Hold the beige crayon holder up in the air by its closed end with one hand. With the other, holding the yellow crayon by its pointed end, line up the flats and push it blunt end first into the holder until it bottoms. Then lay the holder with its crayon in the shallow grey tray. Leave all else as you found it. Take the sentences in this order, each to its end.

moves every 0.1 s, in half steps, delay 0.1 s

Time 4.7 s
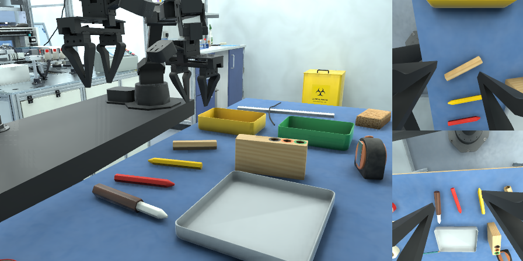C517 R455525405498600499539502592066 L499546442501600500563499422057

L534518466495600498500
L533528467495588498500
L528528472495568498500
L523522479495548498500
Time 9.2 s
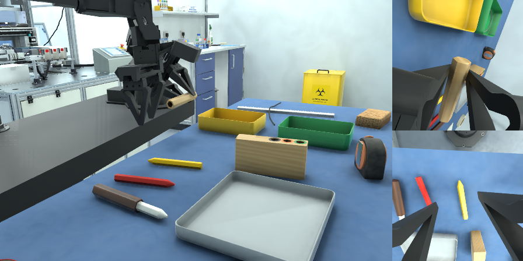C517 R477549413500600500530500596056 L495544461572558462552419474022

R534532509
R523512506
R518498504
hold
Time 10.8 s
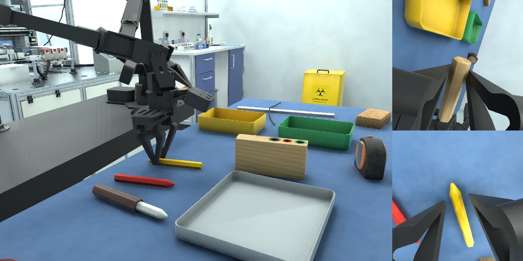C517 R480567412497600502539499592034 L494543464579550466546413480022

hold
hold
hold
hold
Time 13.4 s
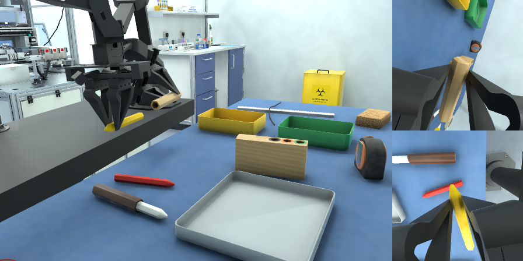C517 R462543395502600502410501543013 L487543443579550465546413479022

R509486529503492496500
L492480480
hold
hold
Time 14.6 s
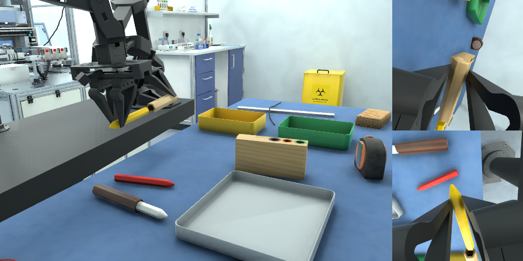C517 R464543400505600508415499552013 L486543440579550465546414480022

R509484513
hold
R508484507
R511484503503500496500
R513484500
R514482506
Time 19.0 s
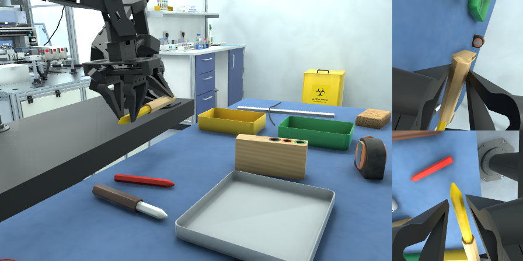C517 R466543406503600507416499554024 L484543439578551463546414479022

R506478503505500493490
R509480504517500485500
R510482506528500476500
R511480503534500471509
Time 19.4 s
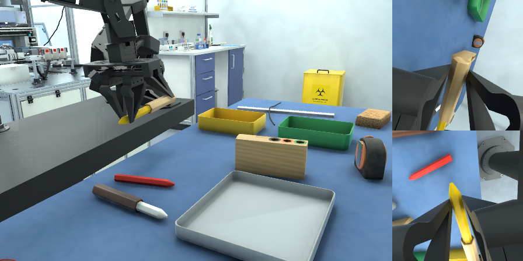C517 R467544407506599512415499553015 L484543439578551463546414478022

R511478503533502472500
R508476503525502478500
hold
R504472500
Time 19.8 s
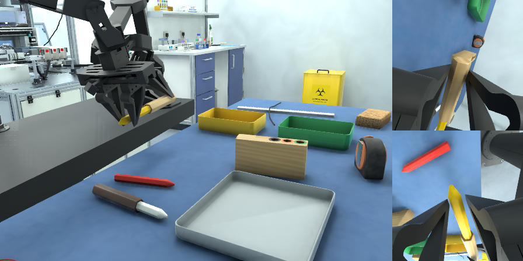C517 R467545408515596525416500554024 L484543439578551463546414478022

hold
hold
hold
R505470497503500494476
hold
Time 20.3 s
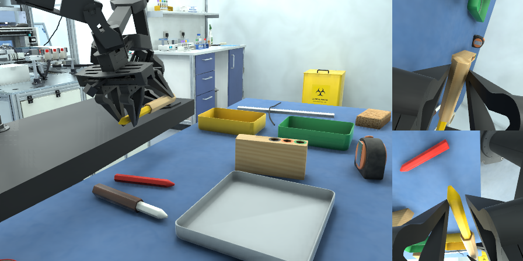C517 R467545408516595526416499554024 L484543439578551463546414478022

hold
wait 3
R509472518503498492500 L486468490493506499500
R513472538504496491500 L468466483491510500500
R514470553506494490500 L454466477489514501500
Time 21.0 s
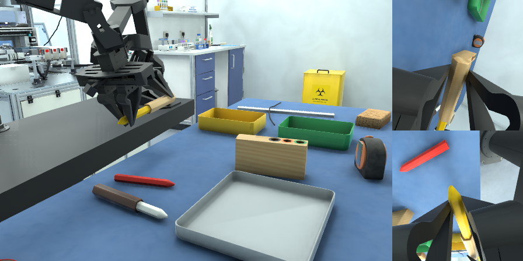C517 R467545408515595526415499553012 L484543439578551463546414478022

R515468567508494489500 L439464473489518501500
R515466567 L436464472489518501500
R515464571 L435464471
R514462578511494490500 L431464471
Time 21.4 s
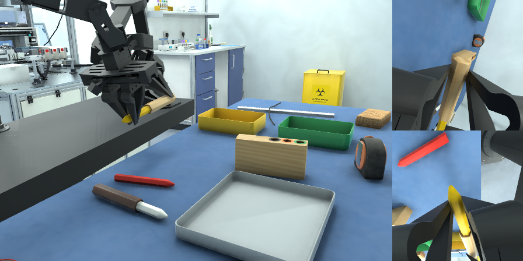C517 R469545410516596525415500553012 L485543439578551463546414478022

R514462583 L428464470489520501500
R514462578511492490500
R512460575 L429464467
R508462568
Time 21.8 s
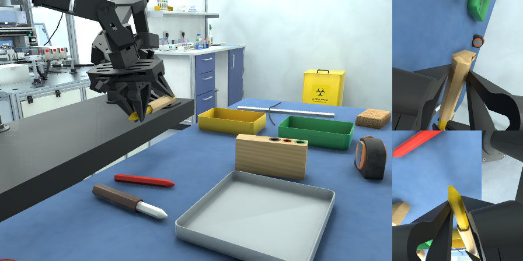C517 R472544414516595526415500553012 L485543439578550463546414478022

hold
hold
hold
R501466536508496489500 L452466478491514500500
R503470519505498493500 L476468485491508500500
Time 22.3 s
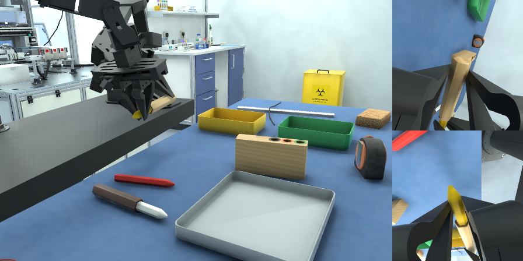C517 R472544416516595525415500553012 L485543439578551463546414478022

R504476503503500494500 L496470493493502499500
R504478491502500495500 L513472500495496498500
R503480489500502496500 L517472502
hold
hold
R503478494502500495500 L509472500495498498500
R504476498 L503472496493500499520
R504476500 L500472496
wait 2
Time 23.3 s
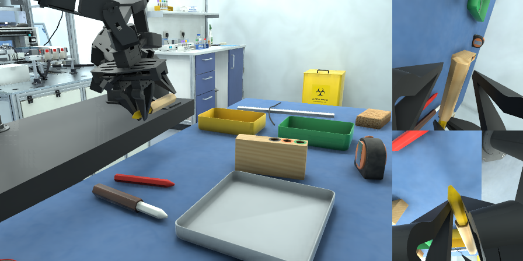C517 R472544415515596525415500552012 L485543439578551463546414478042

L498470496
L488464504495502498500
L477454512
L464442535
R508476498 L462428556491500500500
R520480483502506495500 L485426580
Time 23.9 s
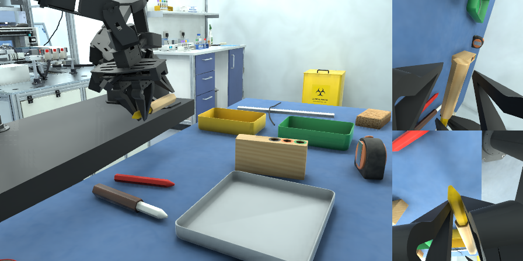C517 R472544415515596525415500552012 L482541442578550464545414477042

R534482462501512497500 L516432595
R557482432499520498500 L537442596
R575482407497528499500 L542452584
R586480388496534500500 L534460566
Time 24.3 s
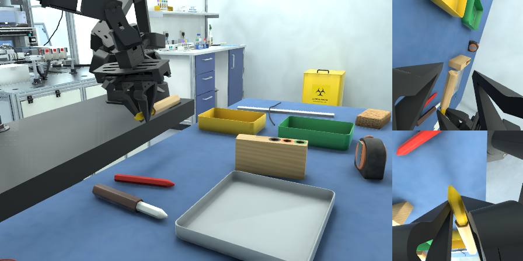C517 R476545410516596523418500557012 L483535456578550463545414478042

R590476379496536500500 L524464546
R592476373496536500500 L514468527
R591476371496536500500 L509472513
R591480371496536500500
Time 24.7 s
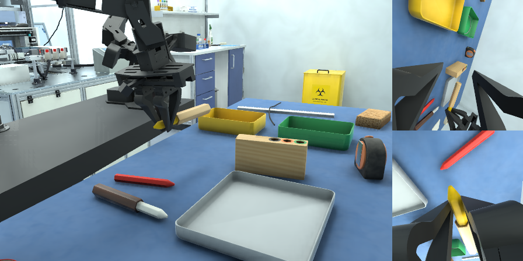C517 R489544391516597517430499571012 L486533464578550463546414478042

R586484371496534500500
R583494373497532499500
R577506379497530499500
R568522397497524499500
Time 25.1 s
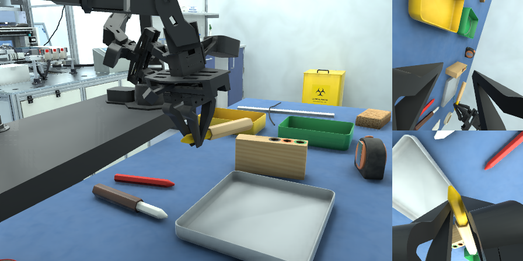C517 R502546371516598511444499583012 L486533464578550463545414478042

R558534420498516496500
R545530447
R533518469499504494500
R525500483499502494500
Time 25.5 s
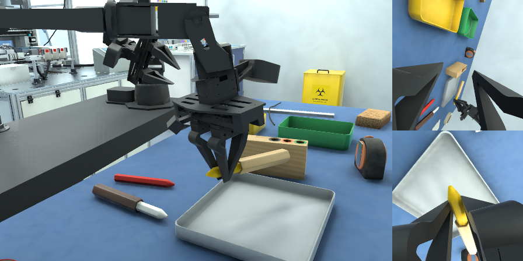C517 R510554359515599509452499588012 L486533464578550463545414478042

hold
R512480494
hold
hold
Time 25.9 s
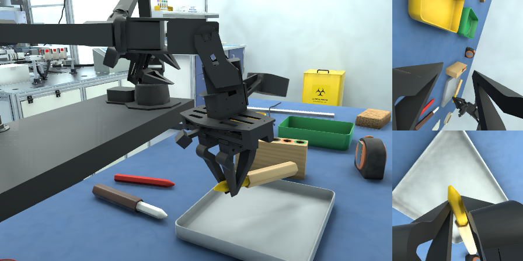C517 R511557358515599509452499588012 L486533464578550463545414478042

R511482492503500494500
R511490487505498493500
R512502480507496496500
R511516474510496497500
R505530475509498500500
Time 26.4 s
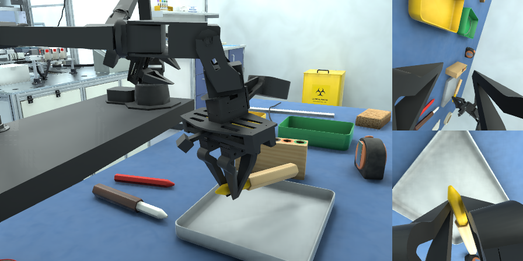C517 R512559357514598511451497587012 L486533464578550463545414478042

R501532481506500499500
R501526488
R503516496502500499511
R504502500501498497500
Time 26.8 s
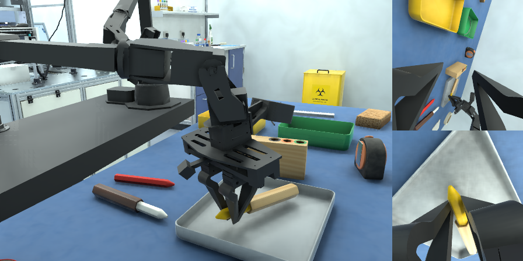C517 R511566354512598514451493587012 L486533464578550463545414478042

hold
hold
hold
hold
